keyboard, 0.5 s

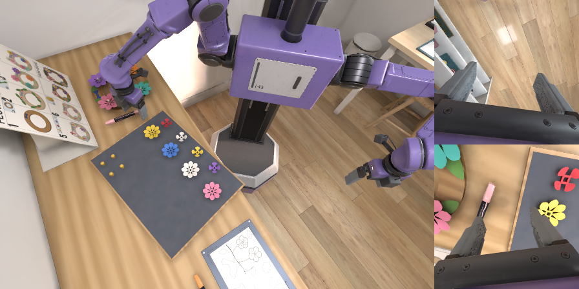R -273 674 501, -1 100 0, 91 0 -42, 73. L 526 649 232, 1 100 0, 100 -1 -6, 94. Base. Camera 739, 5 88 48, 100 -6 0

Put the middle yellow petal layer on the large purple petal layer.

R> d45 f22 s42 q3 x3
